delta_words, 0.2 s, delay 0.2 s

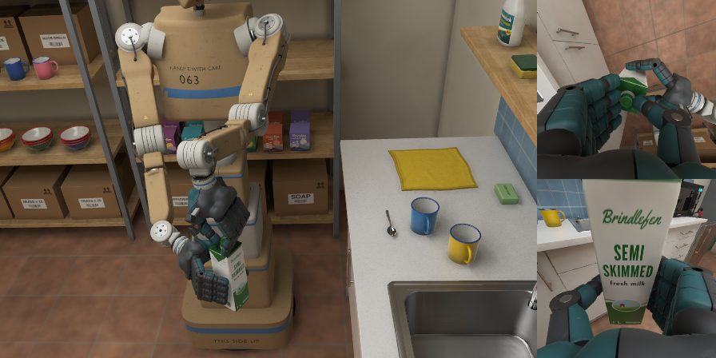R -186 1110 1074, 79 20 -59, -60 -1 -80, 63, tips 0 -45 180, 43 43 183, 14 43 183, -14 43 183, -43 43 183. L -188 946 1074, 14 99 -6, -93 15 34, 21, tips 0 26 180, 43 -21 184, 14 -21 184, -14 -21 184, -43 -21 184. Camera 2034, -4 58 82, 100 7 0

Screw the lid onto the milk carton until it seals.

R left 1 up 1 tipaway 0 close 15t500520495i500488498m500488498r500489498l500489498 L right 2 down 1 tipnear 2 ccw 32 tipleft 5 open 2t500502500i500500500m500500500r500500500l500500500
